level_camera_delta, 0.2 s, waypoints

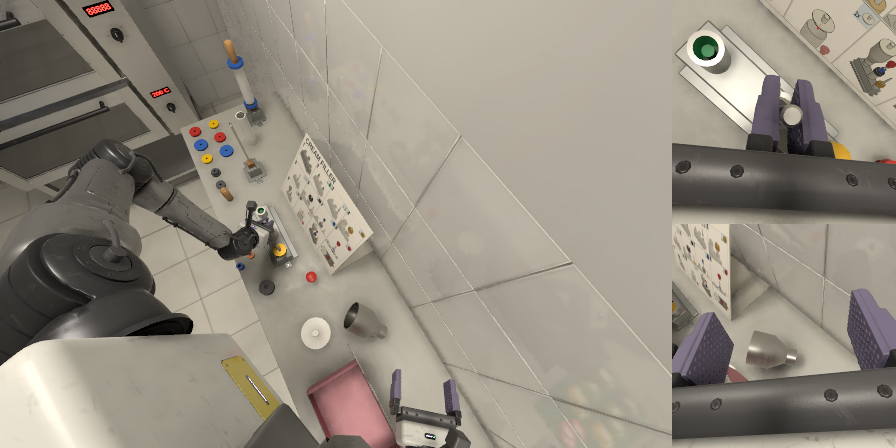R 174 616 -101, 16 35 92, 98 0 -18, 94. L -234 861 332, 32 69 65, 90 0 -44, 11. Base. Head 45 69. Camera 1011, 0 93 36, 100 0 0

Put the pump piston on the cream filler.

R500500500 L500505500500500500489 B500500500 E499500
